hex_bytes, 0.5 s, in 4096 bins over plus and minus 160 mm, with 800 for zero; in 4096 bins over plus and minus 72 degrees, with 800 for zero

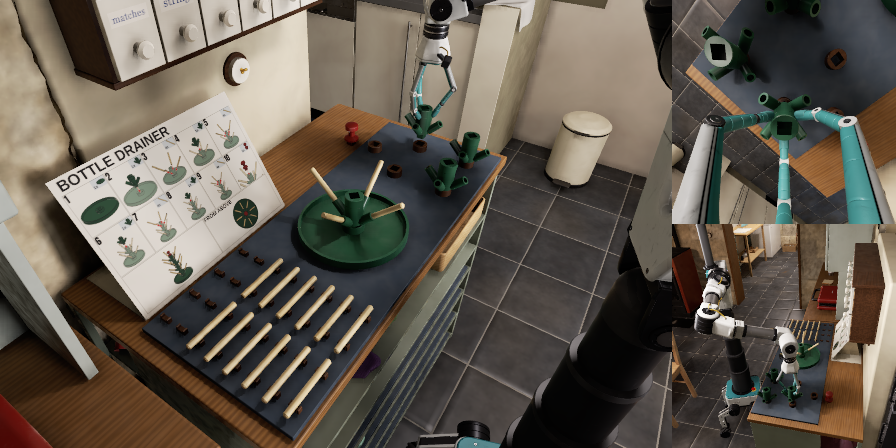R 239 594 1128, 0 100 0, -96 0 29, 35, tips 0 -23 198, 20 12 199, -21 13 199. Camera 723, 0 66 75, 100 0 0

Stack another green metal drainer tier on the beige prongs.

81280B7B47F480680EE2B8008008007FF7F37F9800800800
